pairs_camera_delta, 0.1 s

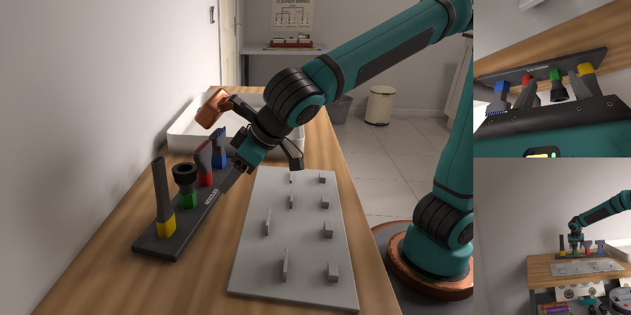R -14 45 683, -51 67 54, -31 44 -84, 62. Camera 460, -1 -89 -46

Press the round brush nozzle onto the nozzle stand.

done
